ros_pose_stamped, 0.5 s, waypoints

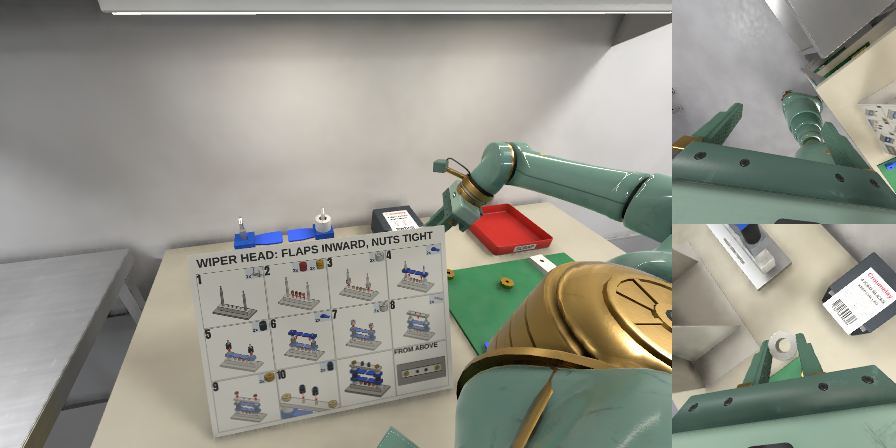R 305 -610 157, 45 24 -86, 47 -88 -1, 33. L 424 304 402, 0 0 -100, 0 -100 0, 110. Base. Head -49 35. Camera 105 -66 568, 54 -61 -58, -75 -66 0
right_pose: {position: {x: 0.3048, y: -0.6098, z: 0.1572}, orientation: {x: -0.937, y: -0.231, z: -0.255, w: 0.066}}
right_gripper: {position: 0.0333}
left_pose: {position: {x: 0.4241, y: 0.3035, z: 0.4017}, orientation: {x: 1.000, y: 0.000, z: 0.000, w: 0.000}}
left_gripper: {position: 0.1100}
base: {forward: 0.0000, left: 0.0000, turn_left: 0.000}
head: {pan: -0.850, tilt: 0.619}

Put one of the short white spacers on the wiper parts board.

right_pose: {position: {x: 0.1962, y: -0.7092, z: 0.0849}, orientation: {x: -0.953, y: -0.152, z: -0.258, w: 0.041}}
right_gripper: {position: 0.0011}
left_pose: {position: {x: 0.4246, y: 0.3036, z: 0.4016}, orientation: {x: 1.000, y: 0.000, z: 0.000, w: 0.000}}
base: {forward: 0.0001, left: 0.0000, turn_left: 0.000}
head: {pan: -0.848, tilt: 0.620}
